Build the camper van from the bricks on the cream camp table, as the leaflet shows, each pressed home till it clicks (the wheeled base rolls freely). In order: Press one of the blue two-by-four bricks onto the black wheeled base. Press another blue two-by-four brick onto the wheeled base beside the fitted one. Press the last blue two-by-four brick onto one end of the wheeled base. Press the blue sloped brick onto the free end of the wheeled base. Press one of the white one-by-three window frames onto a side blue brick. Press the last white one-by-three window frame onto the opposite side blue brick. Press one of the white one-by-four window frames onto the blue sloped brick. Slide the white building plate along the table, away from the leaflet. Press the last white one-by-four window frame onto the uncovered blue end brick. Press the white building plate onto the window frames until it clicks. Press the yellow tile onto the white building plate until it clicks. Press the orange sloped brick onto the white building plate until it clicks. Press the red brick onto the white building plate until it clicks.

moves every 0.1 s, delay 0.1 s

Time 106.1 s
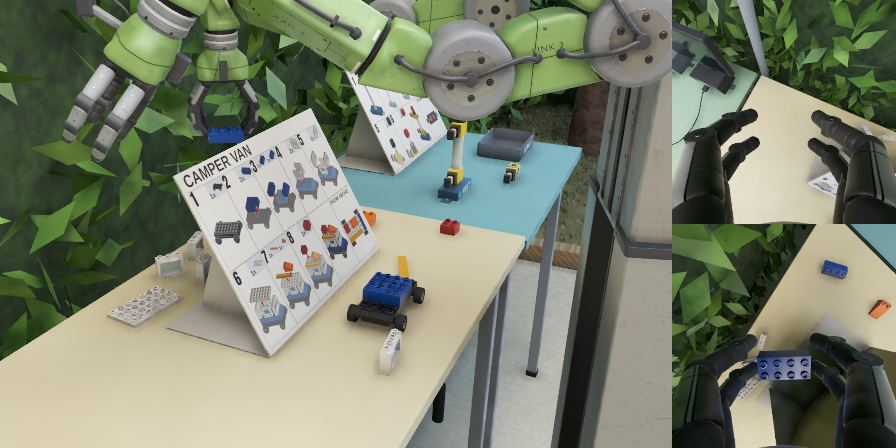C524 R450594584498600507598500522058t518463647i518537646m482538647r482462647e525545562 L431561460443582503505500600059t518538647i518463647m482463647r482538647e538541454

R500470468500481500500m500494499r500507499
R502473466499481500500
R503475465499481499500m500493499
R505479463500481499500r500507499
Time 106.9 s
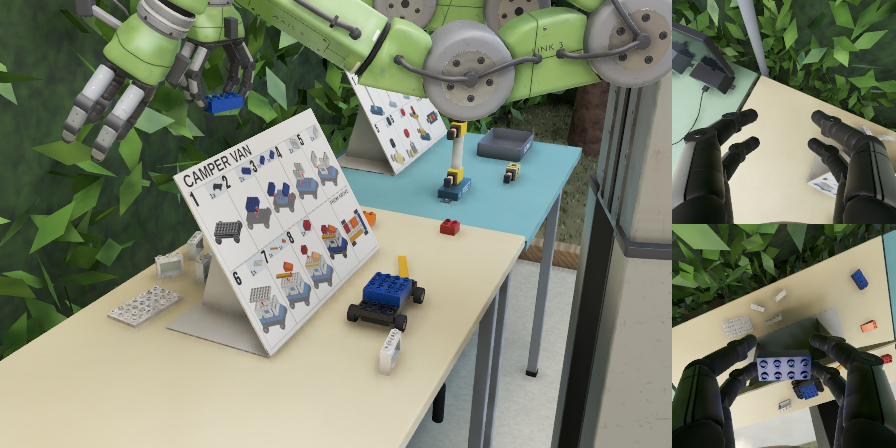C524 R452573554494600506570500572058t518463647i518537646m482538647r482462647e529534550 L431561459443582503505500600059t518538647i518463647m482463647r482538647e538541454

R518492461499482499500m500492498
R521495463500482500500e513506489 Le499499500
R524498465499481500500e515510490
R527501467499481499500m500492499e516510492 Le499499500
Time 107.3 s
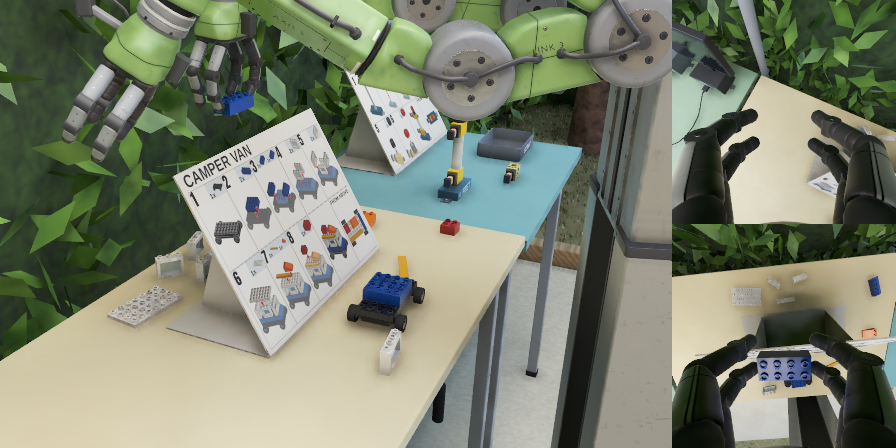C524 R459570537493600504547500588058t518463647i518537646m482538646r482462647e535534545 L431561459443582503505500600059t518538647i518463647m482463647r482538647e538541454

R529502469500481499500r500509498e518510493
R531505471500481499500e519513495 Le499501500
R533508474499482499500e522512497
R535510476499482499500r500509499e524511500 Le499499500
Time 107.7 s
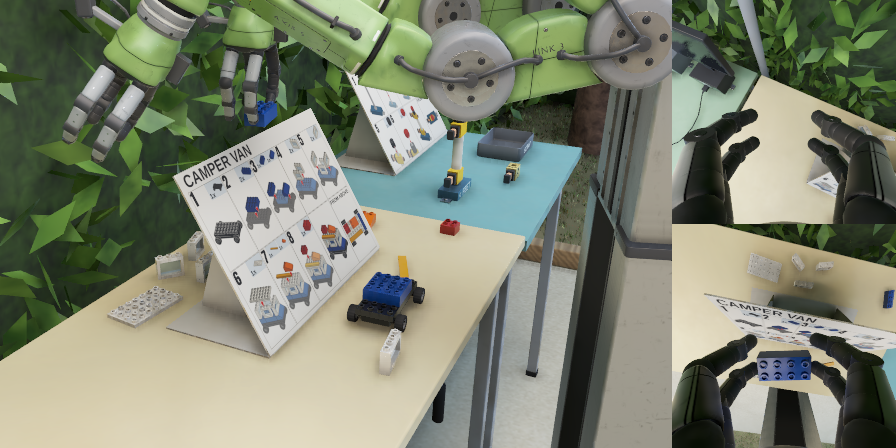C524 R471571523493600502519500598058t518463647i518537646m482538646r482462646e543539542 L432561459443582503505500600059t518538647i518463647m482463647r482538647e538541454

R536513479500481499500m500491500
R536516482500481500500
R535519484500481499500
R534522486500481499500
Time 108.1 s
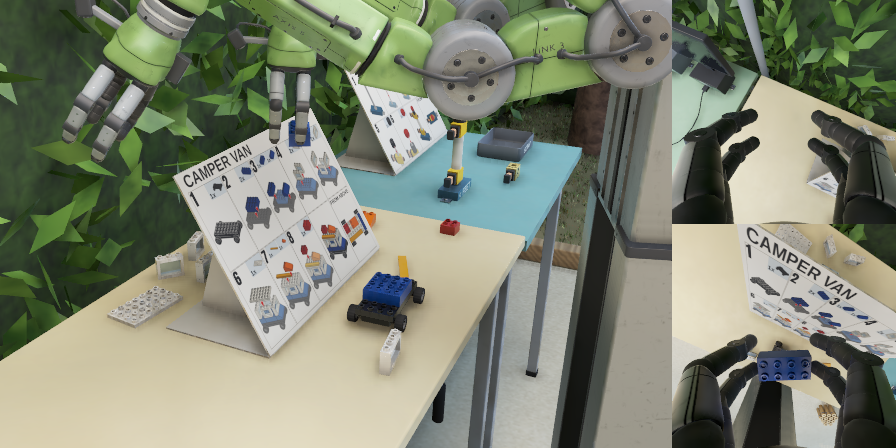C524 R486576513492600500491500600058t518463647i518537646m482538647r482463646e555544543 L431561459443582503505500600059t518538647i518463647m482463647r482538647e538541454

R533524488499482499500
R532527490499482499500
R530530491500481500500m500490499
R527532492500481500500r500510500
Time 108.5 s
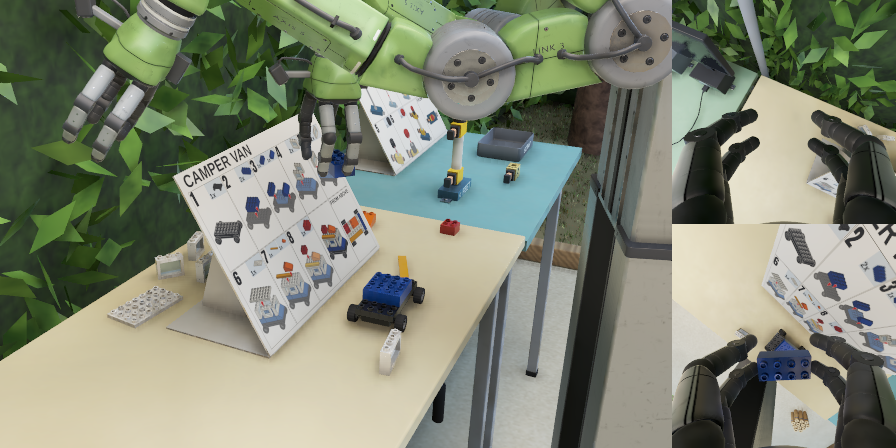C524 R500587507493600497463500593058t518463647i518537646m482538647r482462646e565551547 L431561459443582503505500600059t518538647i518463647m482463647r482538647e538541454

R525534494500481499500
R522536496499481499500
R519538497499482500500r500510499
R516539497500482500500m500490498
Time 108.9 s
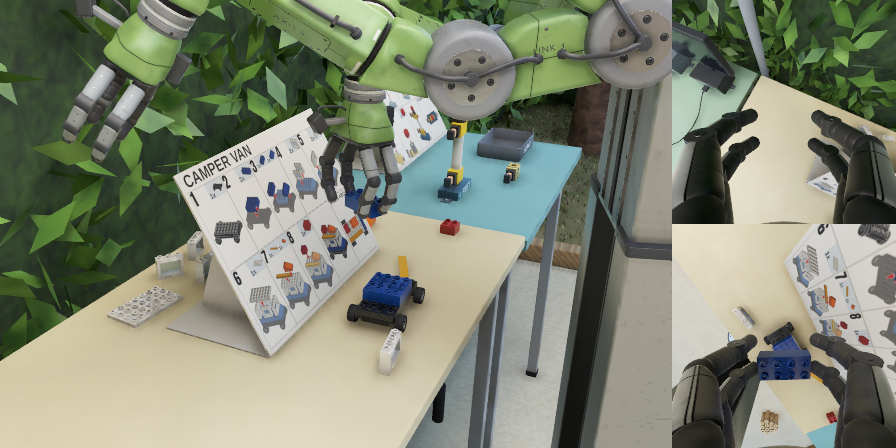C524 R511602504495600496438500578058t518463647i518537646m482538647r482462647e573558552 L431561459443582503505500600059t518538647i518463647m482463647r482538647e538541454

R513540497500481500500
R509540499499482500500r500510498
R507539499499482500500
R505534500499485500500r500511498
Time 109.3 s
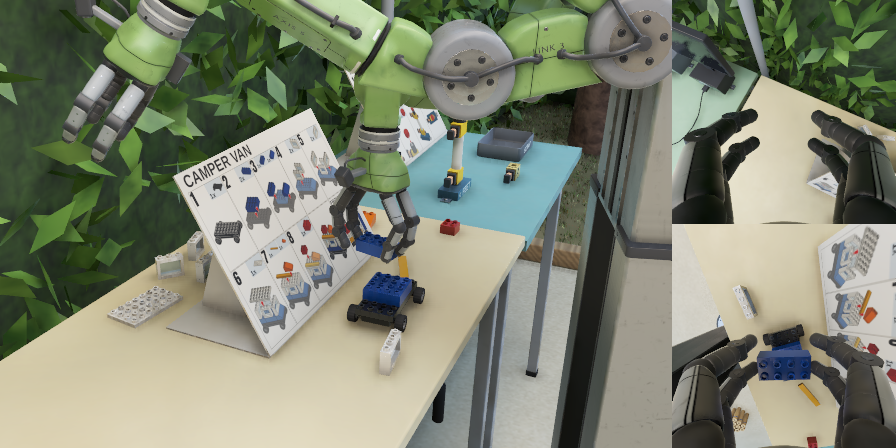C524 R516620503496600495419500558058t518463647i518537646m482537646r482462647e577563555 L431561459443582503505500600059t518538647i518463647m482463647r482538647e538541454

R503527500499488501500m500489499
R502520500499492501500
R501514500500495501500
hold
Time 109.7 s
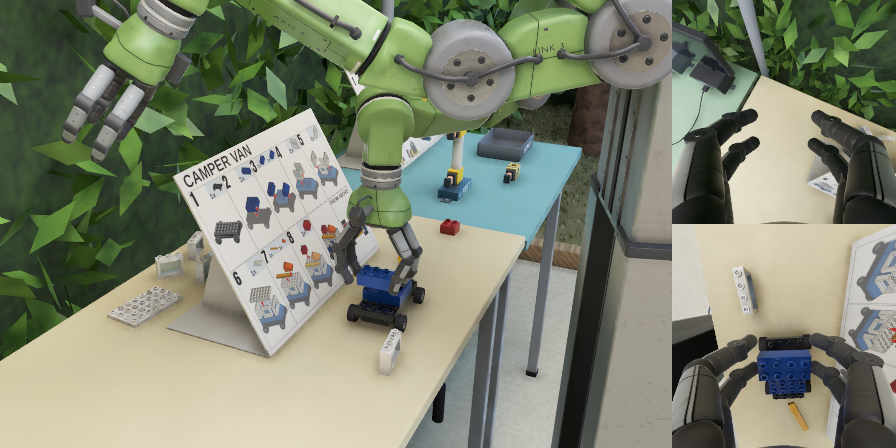C524 R517632502497600494409500542058t518463647i518537646m482538647r482463647e578566556 L431561459443582503505500600059t518538647i518463647m482463647r482538647e538541454

R501502501
hold
Rr500511498
hold
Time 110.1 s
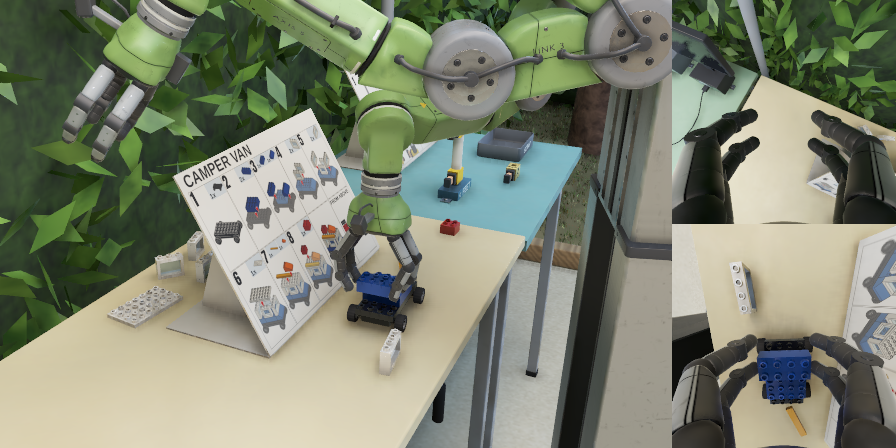C524 R517635503497600494408500540058t518463647i518537646m482538647r482463647e578566556 L431561459443582503505500600059t518538647i518463647m482463647r482538647e538541454

R500503498m500488498
R499507497
R499509498
R500509500
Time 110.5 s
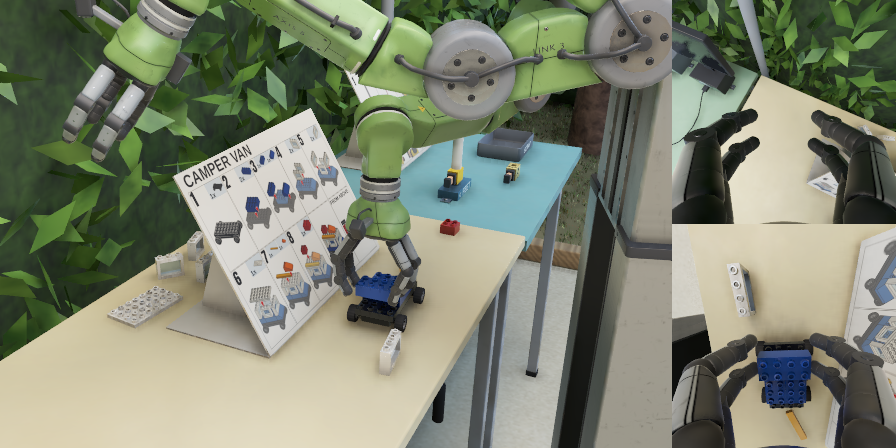C524 R517637502497600494409500540058t518463647i518537646m482537647r482463646e577567556 L431561459443582503505500600059t518538647i518463647m482463647r482538647e538541454

R502508501
R502507501500500500500
R501506501r500512498
R501505501m500488498
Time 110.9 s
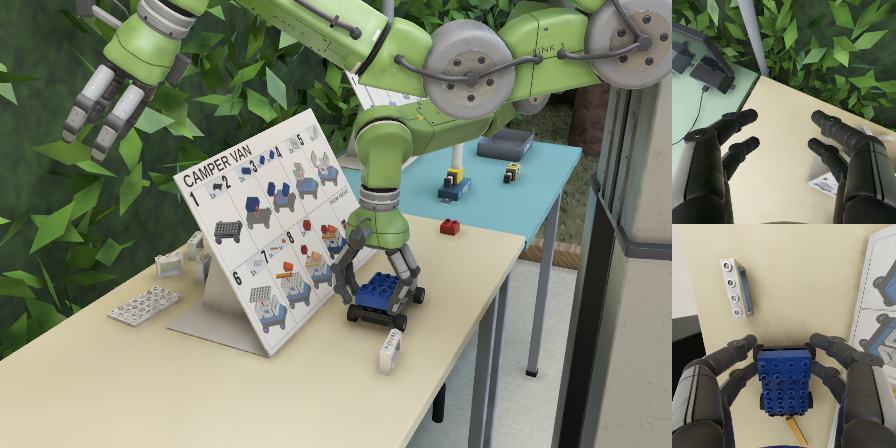C524 R517640502497600494409500540058t518463647i518537646m482537647r482462646e577568555 L431561459443582503505500600059t518538647i518463647m482463647r482538647e538541454

R501503500
hold
hold
hold
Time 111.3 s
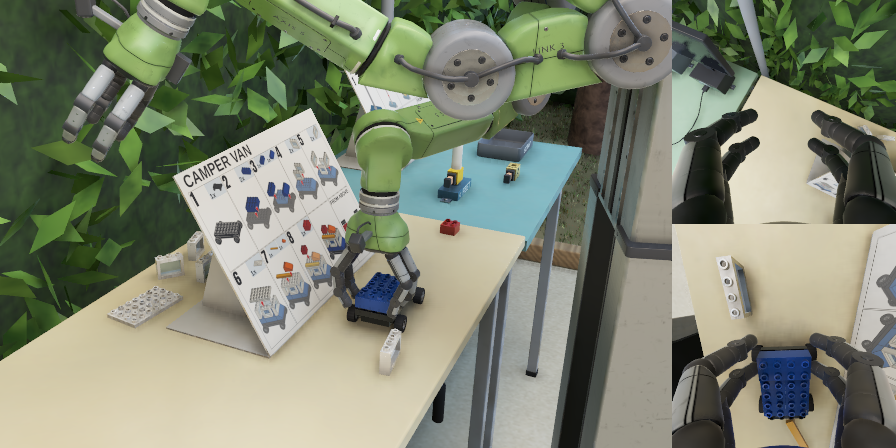C524 R517641502497600494409500540058t518463647i518537646m482537646r482463646e576568555 L431561459443582503505500600059t518538647i518463647m482463647r482538647e538541454

hold
hold
R501501501m500487498
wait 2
Rr500513499
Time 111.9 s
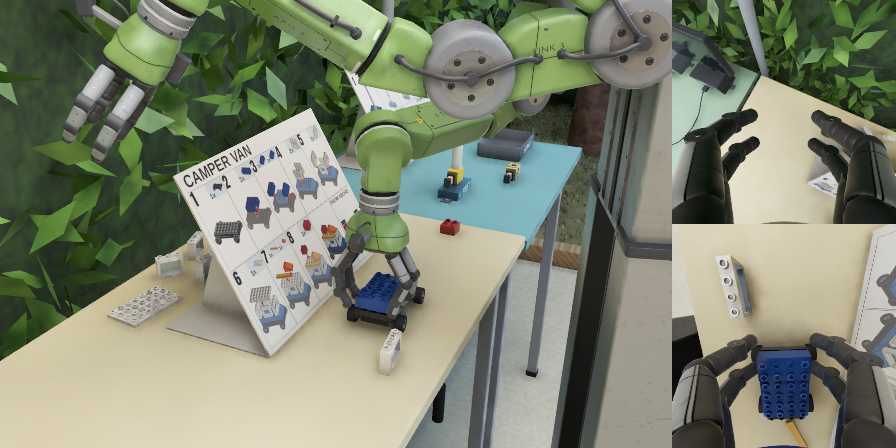C524 R517641502497600494409500540058t518463647i518537646m482537646r482462646e577568555 L431561459443582503505500600059t518538647i518463647m482463647r482538647e538541454

Rt500497500i500503500m500491499r500510499
R502501500t500493500i500508500m500496500r500504500
Rt500493500m500498500r500503500
Rm500499500r500502500
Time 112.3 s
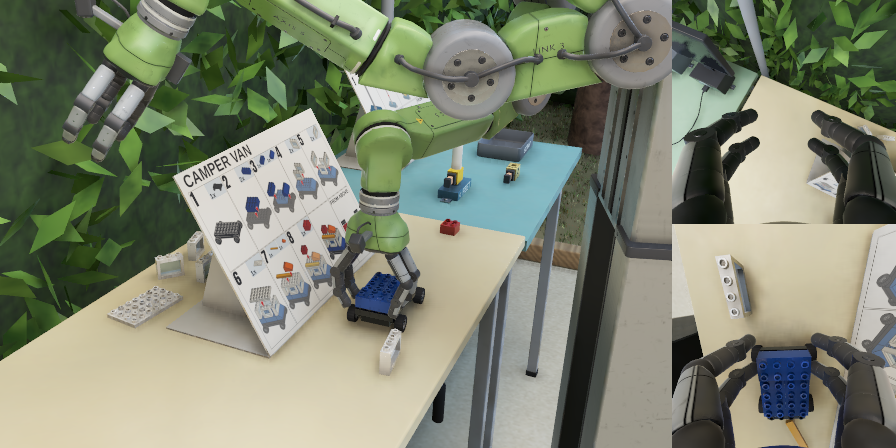C524 R517642502497600494409500540064t518460647i518540646m482538646r482462646e577568555 L431561459443582503505500600059t518538647i518463647m482463647r482538647e538541454

R501501501m500499500r500501500
Rm500500501r500499500
Rm500501500r500498500
Rm500502500r500498500
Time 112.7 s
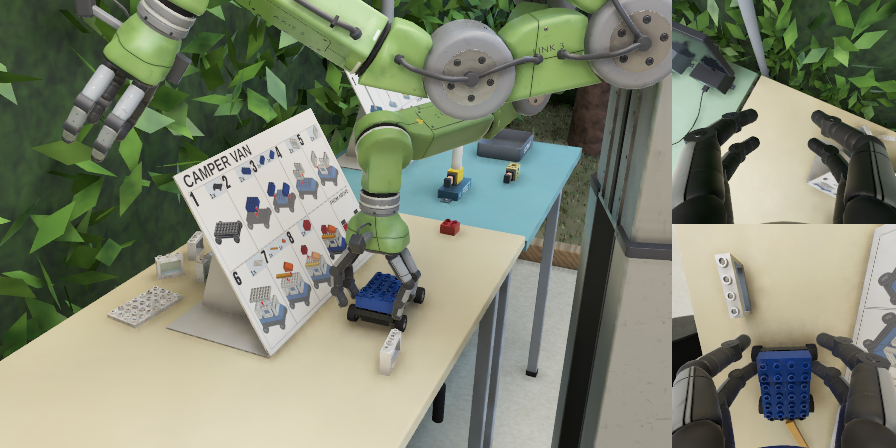C524 R517642502497600494409500540073t518456647i518544646m482539647r482461647e577568555 L431561459443582503505500600059t518538647i518463647m482463647r482538647e538541454

Rm500503500r500497500
Rm500504500r500496500
Rr500496500
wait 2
R501489500m500501500
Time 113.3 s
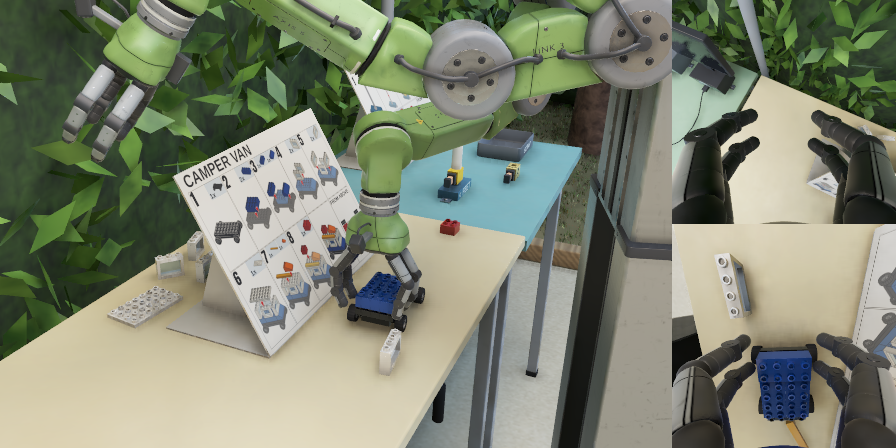C524 R517642502497600494409500540073t518456647i518544646m482543647r482456647e577568555 L431561459443582503505500600059t518538647i518463647m482463647r482538647e538541454

R501480500
R501484500
R501493500
hold
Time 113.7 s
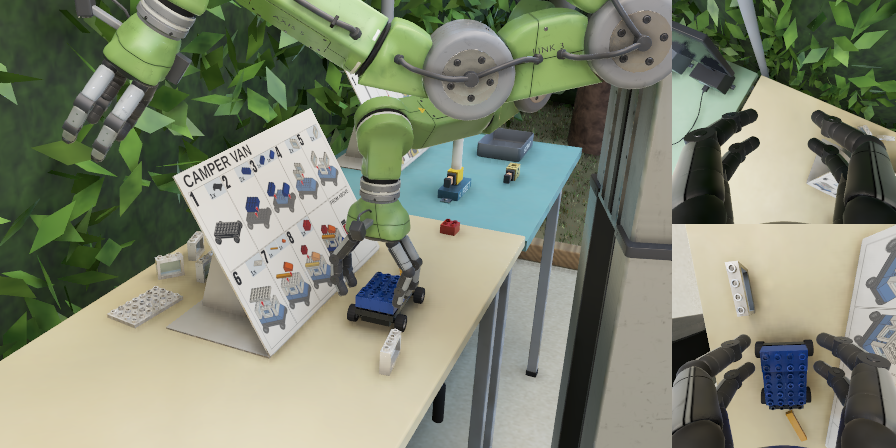C524 R517636502497600494409500540073t518455647i518544646m482544647r482456647e577567556 L431561459443582503505500600059t518538647i518463647m482463647r482538647e538541454

hold
Rt500503500i500497500m500497500r500503500
Rt500508500i500491500m500492500r500509500
Rt500512500i500488500m500488500r500512500
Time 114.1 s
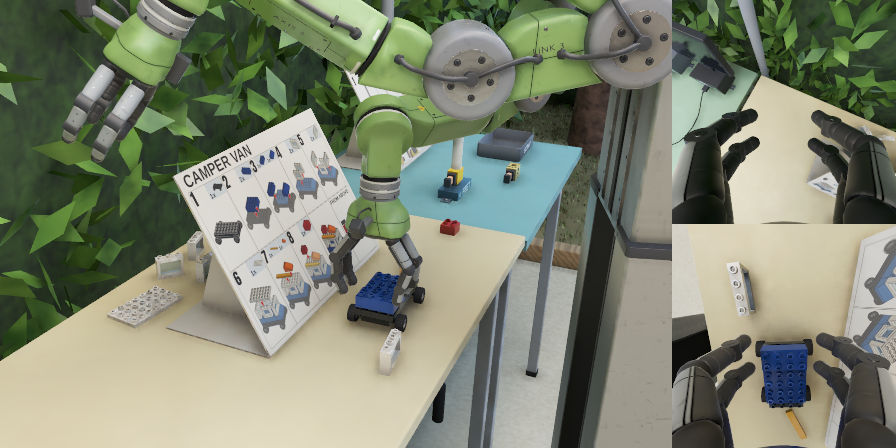C524 R517636502497600494409500540070t518457647i518543646m482543647r482457647e577567556 L431561459443582503505500600059t518538647i518463647m482463647r482538647e538541454

R501499501t500512500i500488500m500488500r500512500
Rt500512500i500488500m500488500r500512500
Rt500512500i500488500m500488500r500512500
Rt500513500i500488500m500487500r500512500
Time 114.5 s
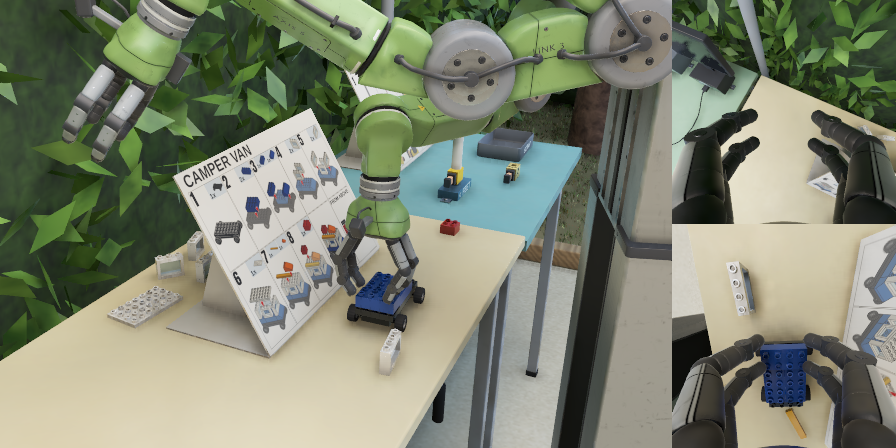C524 R517636502497600494409500540040t518473647i518528646m482528647r482472647e577567556 L431561459443582503505500600059t518538647i518463647m482463647r482538647e538541454

Rt500502500i500498500m500498500r500502500
Rt500505498i500493498m500492498r500507498
Rt500503500i500498500m500497500r500503500
Rt500504500i500496500m500495500r500504500
